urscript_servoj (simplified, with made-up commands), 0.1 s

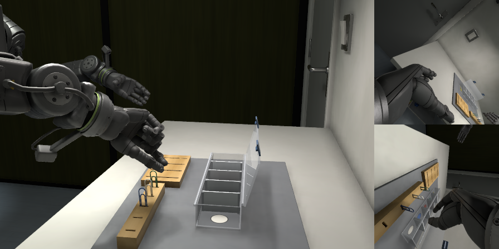R joints 97 71 -110 115 72 -20 -47, 554 -229 93, 75 -8 -66, 9 100 -2, 6, tips 13 26 105, 13 53 106, 6 36 62, -9 34 55, -19 34 49. L joints -40 49 37 132 97 -38 68, 399 286 128, 34 -94 -8, -85 -34 41, 81, tips 13 10 103, 18 -89 104, 3 -89 105, -11 -90 102, -24 -88 86. Torso joints 684. Base. Camera 641 -791 302, -7 97 -25, 100 7 -1
right: servoj([1.6892, 1.2313, -1.9172, 2.0102, 1.2624, -0.3469, -0.8227])
right: rq_move(237)
right: set_thumb([0.013, 0.026, 0.105])
right: set_index([0.013, 0.053, 0.106])
right: set_middle([0.006, 0.036, 0.062])
right: set_ring([-0.009, 0.034, 0.055])
right: set_little([-0.019, 0.034, 0.049])
left: servoj([-0.7024, 0.8478, 0.6524, 2.3031, 1.6966, -0.6643, 1.1954])
left: rq_move(0)
left: set_thumb([0.013, 0.010, 0.103])
left: set_index([0.018, -0.089, 0.104])
left: set_middle([0.003, -0.089, 0.105])
left: set_ring([-0.011, -0.090, 0.102])
left: set_little([-0.024, -0.088, 0.086])
set_torso([0.684])
set_base([0.000, 0.000, 0.0000])

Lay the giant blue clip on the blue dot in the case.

right: servoj([1.5360, 1.3469, -1.8726, 2.0983, 0.9209, -0.2240, -0.6575])
right: set_little([-0.018, 0.034, 0.049])
left: servoj([-0.7006, 0.8502, 0.6492, 2.3009, 1.6945, -0.6624, 1.1974])
